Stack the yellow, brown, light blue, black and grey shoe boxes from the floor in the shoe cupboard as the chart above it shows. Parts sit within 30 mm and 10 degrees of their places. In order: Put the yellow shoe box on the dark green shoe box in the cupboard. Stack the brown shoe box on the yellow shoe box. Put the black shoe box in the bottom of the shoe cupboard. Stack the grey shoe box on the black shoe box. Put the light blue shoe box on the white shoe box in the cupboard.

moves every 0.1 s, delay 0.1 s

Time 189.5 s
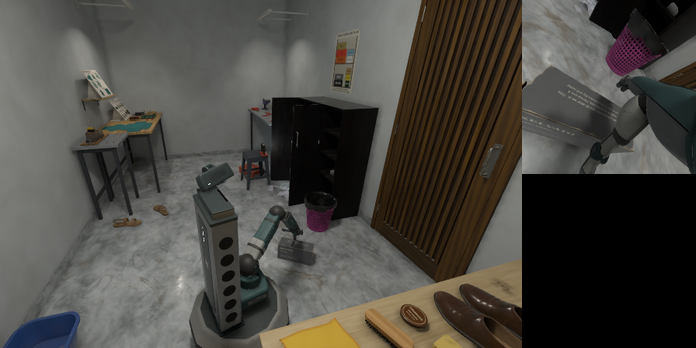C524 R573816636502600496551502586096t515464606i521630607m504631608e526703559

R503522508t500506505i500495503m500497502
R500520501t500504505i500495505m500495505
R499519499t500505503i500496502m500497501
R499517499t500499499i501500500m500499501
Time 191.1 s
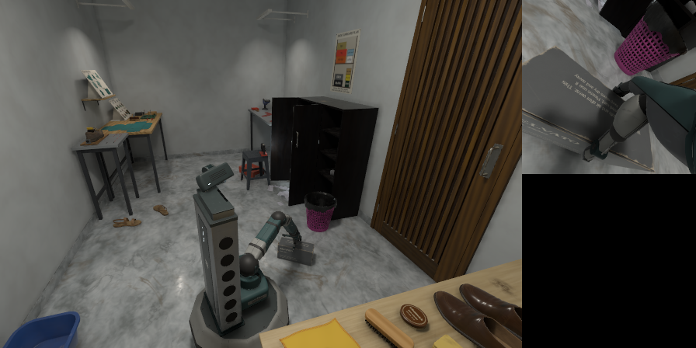C524 R574829638504600495547503588096t515481620i521609622m504609624e528712562

Rt502536505i499476504m500488500
Ri499477504m500486501
Rt502535504i499472506m500481503
Rt502536503
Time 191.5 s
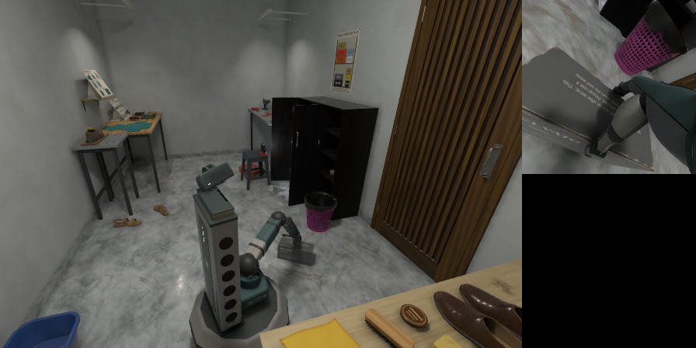C524 R574829638504600495547503588096t515486621i521607622m504609623e528712562

R500501500500500500500
hold
hold
R501496499
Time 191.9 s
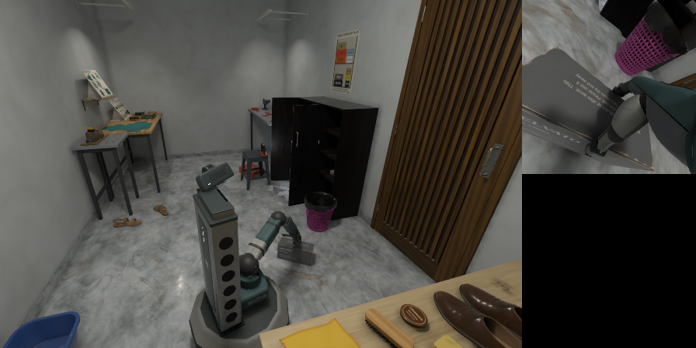C524 R574829638504600494547503588096t515487622i521609622m504610624e528712562

R501488499
R501473497499500500500i499468506
R500460493498501501500
R500453490498502502500
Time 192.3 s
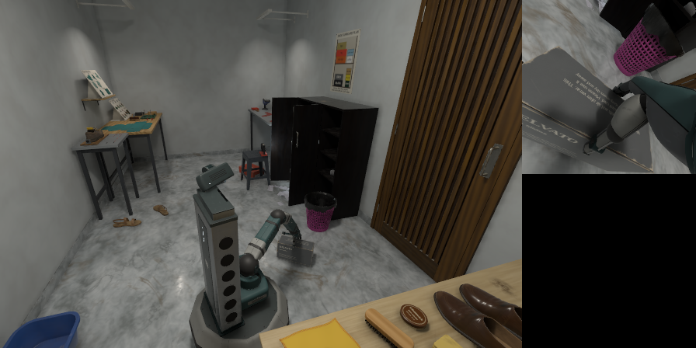C524 R573821637503600493547505588096t518487622i521610622m504610624e527708561

R502452487498503502500t497535502
R505451482499504502500
R507452476499505502500
R509457469499506502500
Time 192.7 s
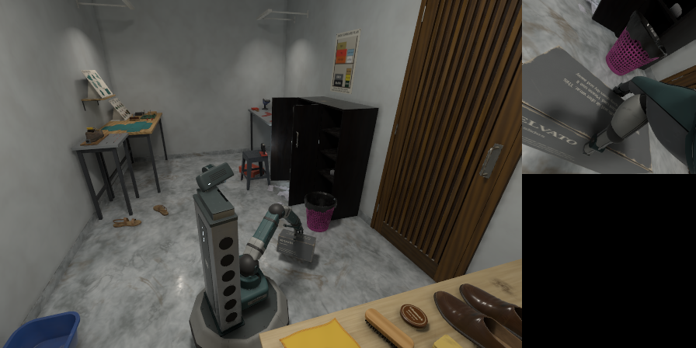C524 R574801630500600491551507586096t517487622i521610622m504610624e524693554

R511462463499507502500t496535502i500467506
R512468457499508502500
R511473453499509502500
R510478450499509501500
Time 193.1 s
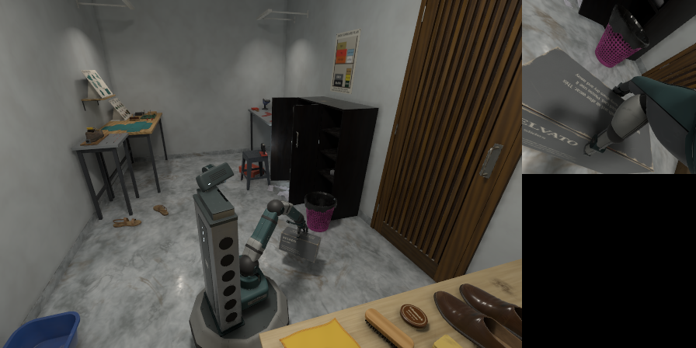C524 R578787614496600491560509579096t516487622i521610622m504611624e522679541

R508481448499509501500
R506483447499509502500
R504484447499509502500
R502486446499509502500
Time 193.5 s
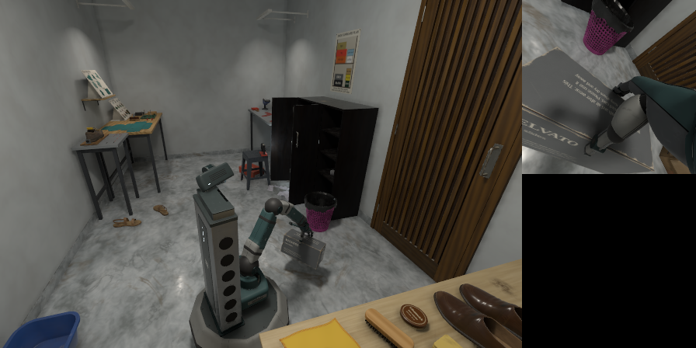C524 R581779592493599491570511570096t516487622i522610622m504611624e518669528

R500487445499509502500
R497486445499509502500
R495486446499510502500
R492486446499510502500
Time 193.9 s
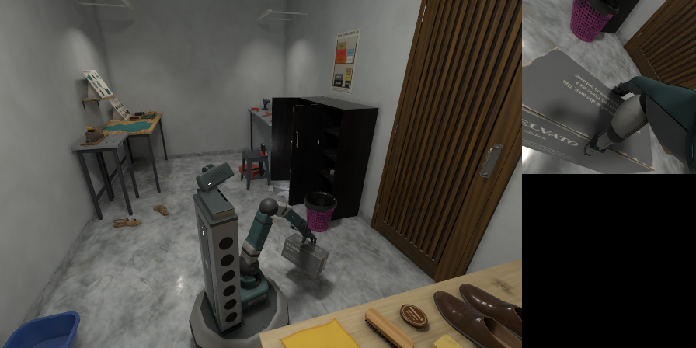C524 R579773570490599492579513560096t515487622i522610622m504611624e511661515

R489487446498510502500t498534502i499466506m501479502
R487486447499510502500
R486487451499510502500
R491491468499506502500
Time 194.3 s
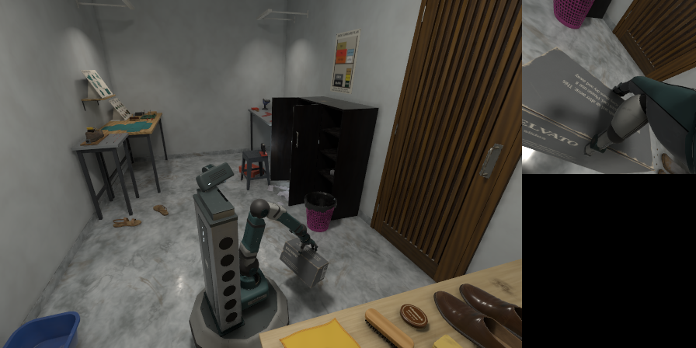C524 R573767546486599493588516545096t515487622i522610622m505611624e496655501

hold
hold
hold
hold
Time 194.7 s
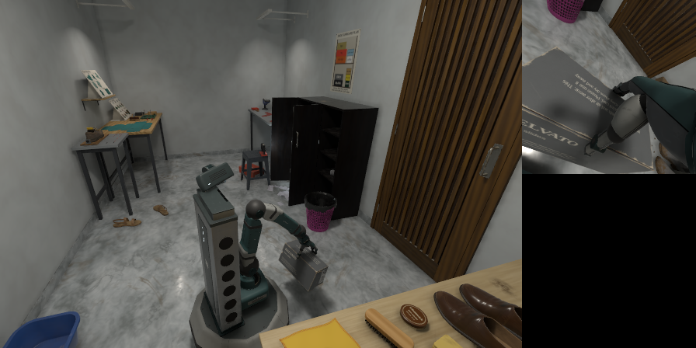C524 R572767543485599492588517544096t515487622i522610622m505611624e494655500

R500499499
Rt499533502i498465506 B501500501
B503500503
B506500506
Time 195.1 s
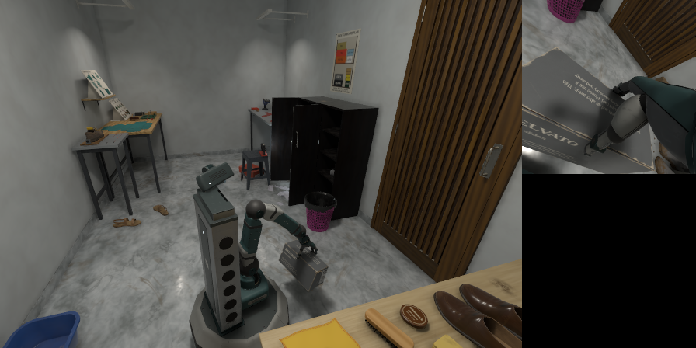C524 R572767543485599492588517544096t516487622i522610622m505611624e495655500

B510500510
B514500513
B517500517
B520500520
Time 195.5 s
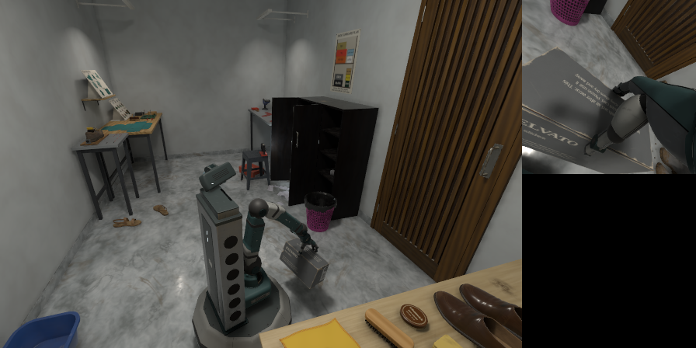C524 R575767548485599492587517547096t516487622i522610622m505611624e498655502

R500499501 B523501524
B527501527
B530501528
B533501531
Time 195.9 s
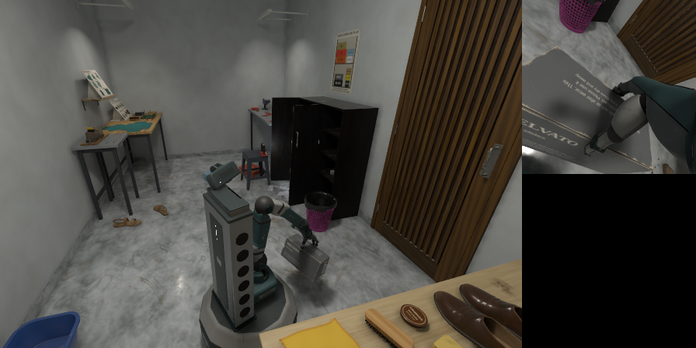C524 R579767561486599491583517553096t516487622i521610622m505611624e505655509

B536501535
B539501538
B542502541
B544502545
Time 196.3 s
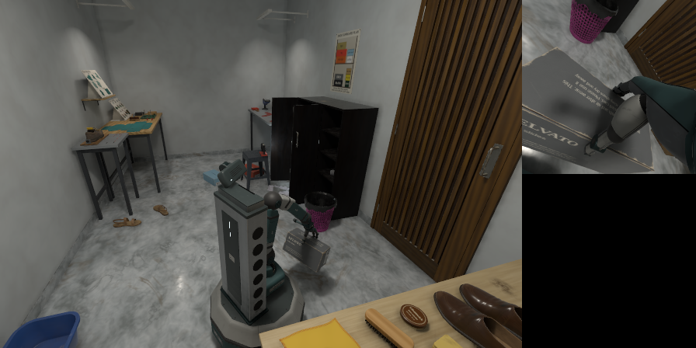C524 R584767581487599489577517562096t516487622i522610622m505611624e516655521

Rt499532502i498464506 B547502546
B550502549
R499499501 B553503552
B556503555
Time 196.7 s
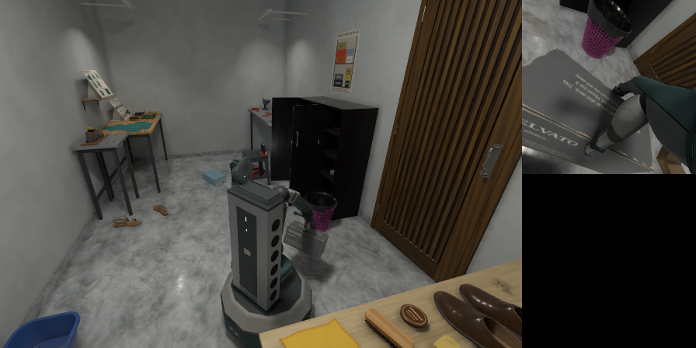C524 R587767607488599487567517572096t516487622i521610622m505611624e528655538

B558503556
R500499500 B560503558
B561504560
B564504563
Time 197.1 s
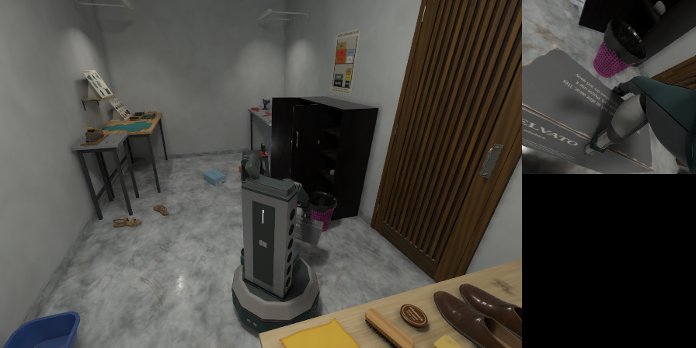C524 R585767640491599486553517583096t516487622i521610622m505611624e539655560

B565504563
B567504565
B569505567
B571505569
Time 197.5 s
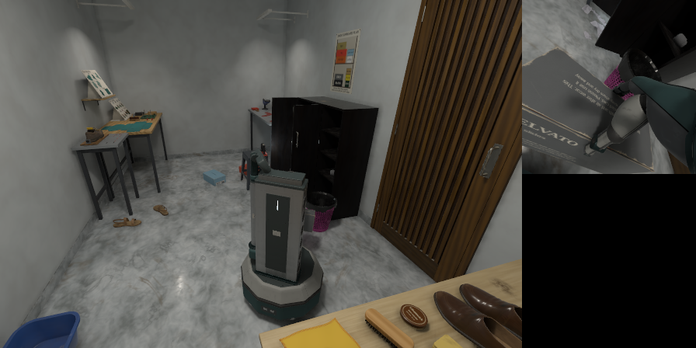C524 R576767675494599484536517592096t516487622i521610622m505611624e547655588

B572505569
B573505570
B573505571
R499499500 B574506573
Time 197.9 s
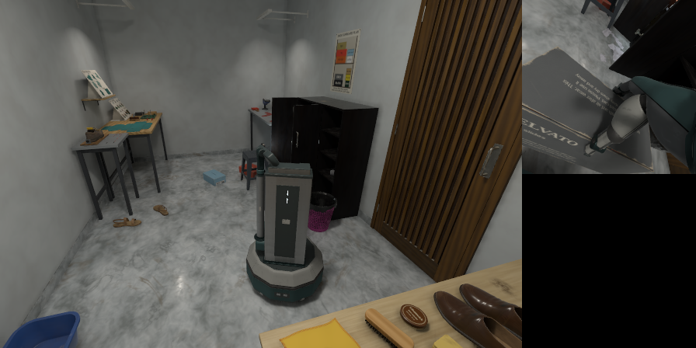C524 R559767712497599483515517597096t516487622i521610622m505611624e549655620

Rt498531502i499463506 B575506574
B576506572
B576506572
B576506574
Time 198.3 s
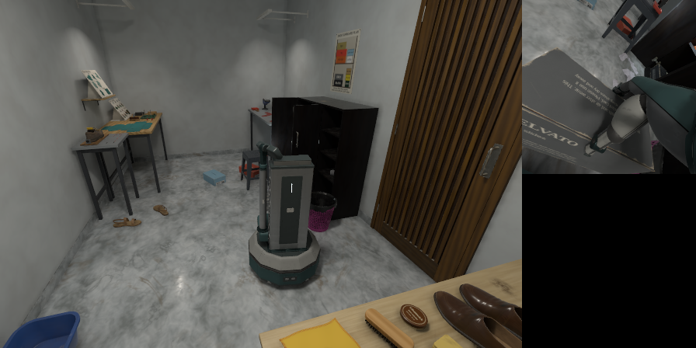C524 R533767745501599483493517598096t516487622i522610622m505611624e544655653

B577506574
B577506573
B576506573
B575506572
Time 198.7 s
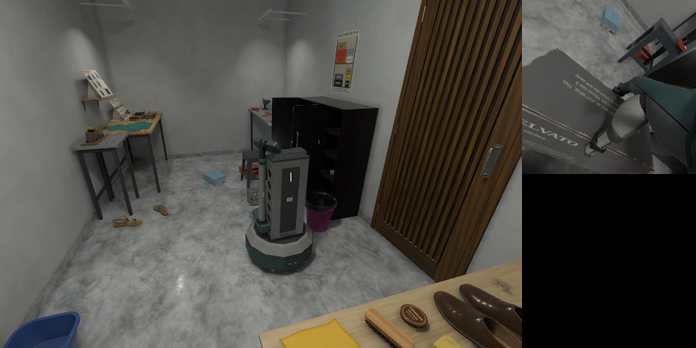C524 R499767771505599484470517594096t516487622i522610622m505611624e532655685

B575505571
B575505570
B575505570
B574505570
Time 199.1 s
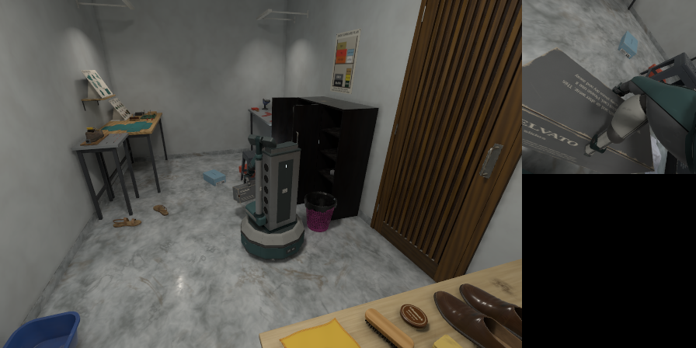C524 R457767791509599485448517583096t516487622i522610622m505611624e507655718

B572505568
B570505567
B569504565
Rt498530502i498462505 B568504563
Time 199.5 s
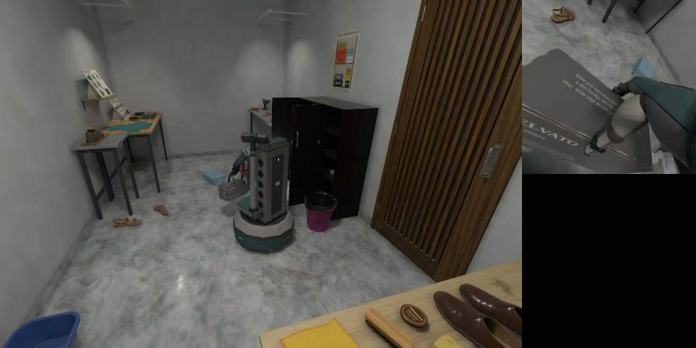C524 R422767798512599487433517572096t516487622i522610622m505611624e489655734

B566504562
B564504562
B562504559
B561503557
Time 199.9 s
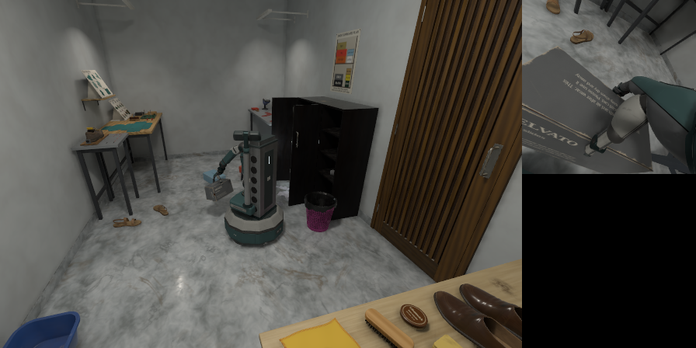C524 R386767799514599490420517557096t516487622i521609622m505610624e463655749

B558503554
B556503553
B554503550
R500499500 B552502547
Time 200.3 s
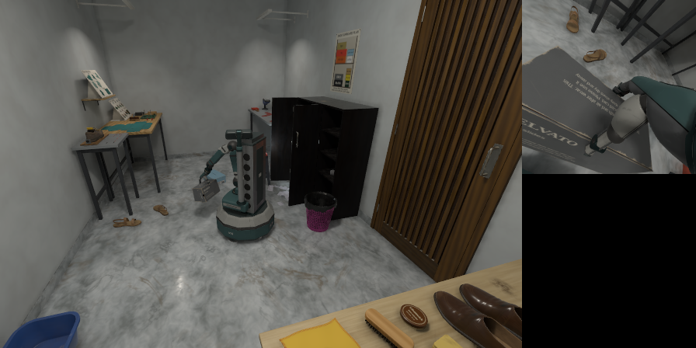C524 R354767793516599493411517543096t516487622i521609622m505610624e438655758

B549502545
B545502543
B543502541
B541502537
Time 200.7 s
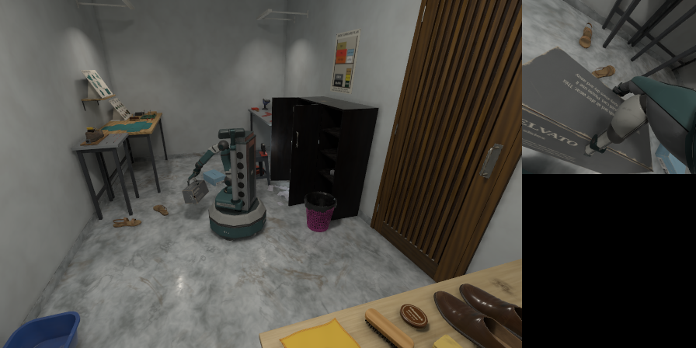C524 R326767784516599495406517528096t516487622i521609622m505610624e412655762

B538501534
B534501531
B531501529
B528501526
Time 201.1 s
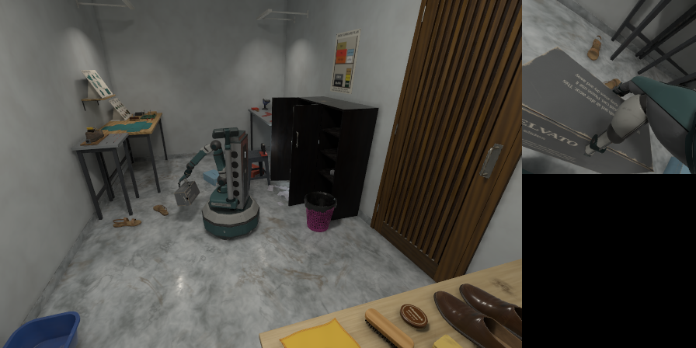C524 R311767776517599497403517519096t516487622i521609622m505610624e400655763

B525501522
Rt498529502m501479502 B522500519
B518500515
R500499501 B515500514
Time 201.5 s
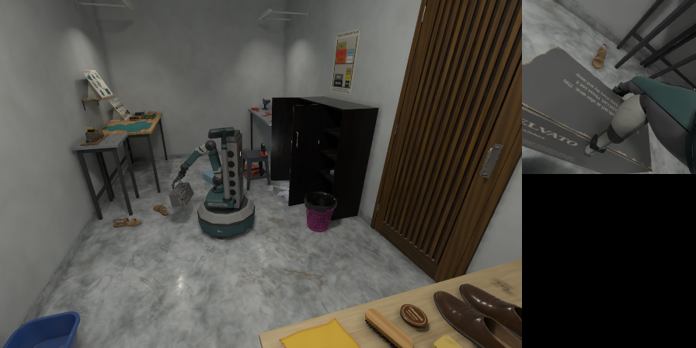C524 R299767769517599498402517512096t516487622i521609622m505610624e388655762

B512500513
B509500509
B505500506
hold
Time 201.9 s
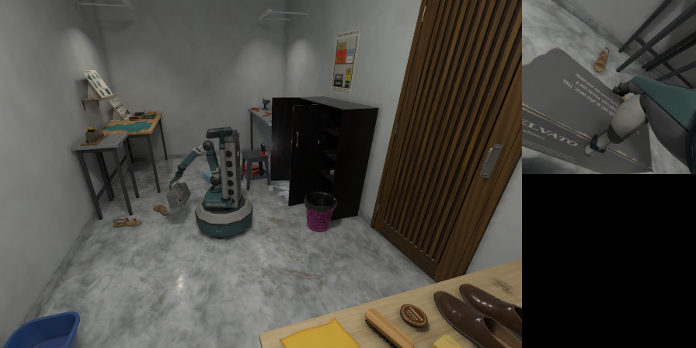C524 R294767767517599498402517510096t516487622i521609622m505610624e383655762

hold
B500500500
B500500502
B500500509
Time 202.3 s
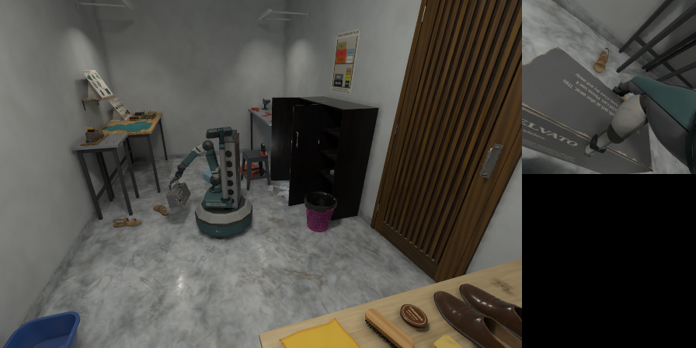C524 R294767767517599498402517510096t516487622i521609622m505610624e382655762

B500500519
B500500528
B501500536
R500499499 B501500544
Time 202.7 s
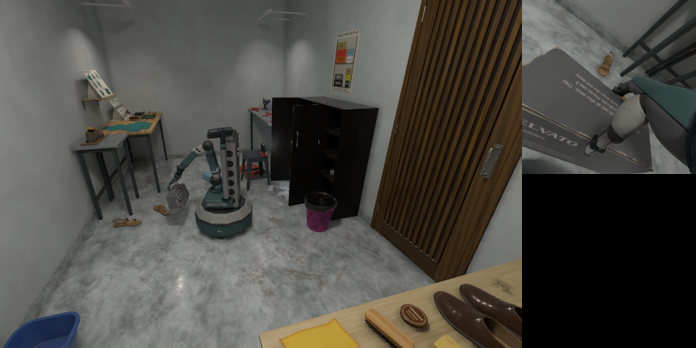C524 R294767759517599500402517503096t516487622i521609622m505610624e382655760

B500500551
B500500558
Rt497528502i499462505 B501500565
B501500570
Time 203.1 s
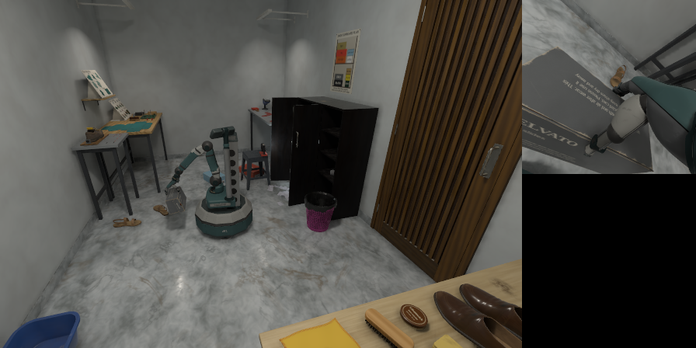C524 R295767741517599502402517488096t516487622i521609622m505610624e382655756

B500500574
B500500578
R500499499 B501500581
B501500582
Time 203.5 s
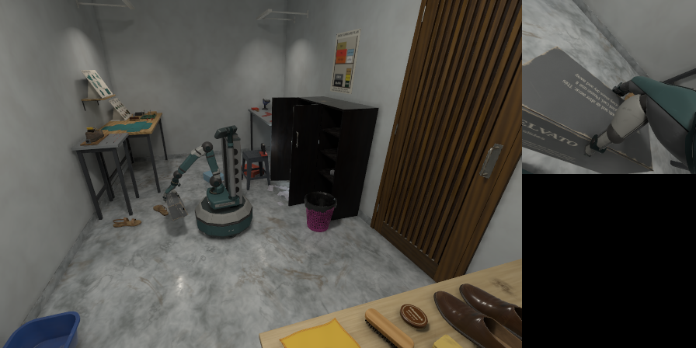C524 R302767715516599506408517466096t516487622i522609622m505610624e383655750

B501500582
B500500582
B500500580
B500500578
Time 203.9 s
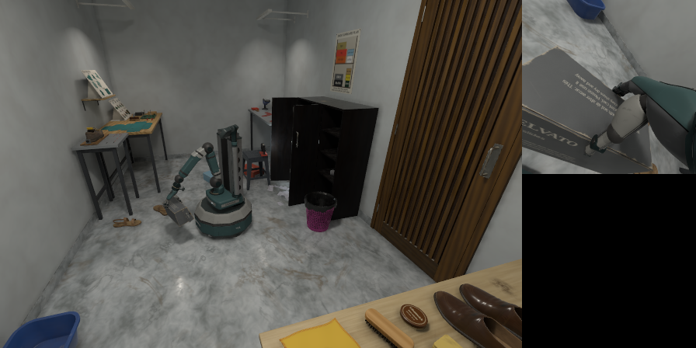C524 R315767690514599510419517444096t516487622i522609622m505610624e385655744

B501500574
B501500569
B501500564
B500500557
